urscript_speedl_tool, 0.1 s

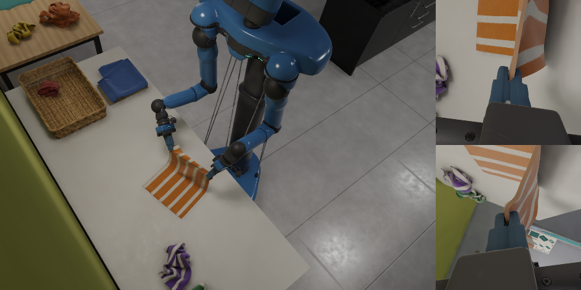R -115 1590 1031, 33 57 -75, 60 49 63, 4. L 85 1564 862, -52 84 -17, 59 49 63, 3. Base. Camera 2554, 7 83 55, 100 -8 0

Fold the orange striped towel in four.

speedl(in_tool([0.034, 0.143, 0.028, -0.08, 0.08, 0.10]), a=5) # right
rq_move(240) # right
speedl(in_tool([-0.015, 0.150, 0.045, -0.12, -0.01, -0.04]), a=5) # left
rq_move(255) # left
set_base([0.000, 0.000, 0.00])
